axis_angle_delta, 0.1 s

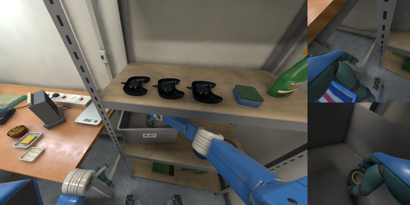R 692 39 47, -7 25 -96, 94 33 2, 53, tips 15 13 124, 21 79 125, 4 82 125. L 291 247 81, -7 -41 -91, -57 -73 37, 96, tips 15 12 123, 21 -106 124, 4 -106 125. Base. Head 0 40. Camera 136 0 732, 77 0 -64, 0 -100 0

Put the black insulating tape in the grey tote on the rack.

right position: 0.0 -0.1 -0.4; rotation: -0.93 0.33 -0.12 0.4; gripper: 3.8; thumb: 0.1 2.4 -0.4; index: -0.1 -1.4 -0.2; middle: 0.0 -0.9 -0.2
left position: 0.1 0.0 0.0; middle: 0.0 0.0 0.0
base: 0.0 0.0 0.0
